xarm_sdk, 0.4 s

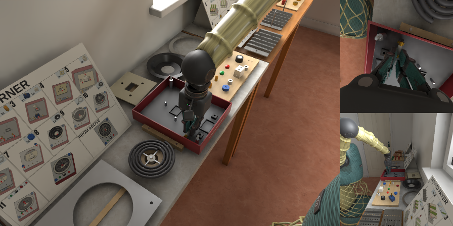R 577 -73 41, 0 0 -100, 100 -1 0, 9. Camera 355 396 664, 37 -57 -74, -83 -56 1
arm.set_servo_cartesian([577.1, -72.6, 41.2, -179.9, 0.0, 89.6])
arm.set_gripper_position(67)

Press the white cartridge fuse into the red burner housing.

arm.set_servo_cartesian([577.5, -72.9, 39.9, -179.9, 0.0, 89.6])
arm.set_gripper_position(180)
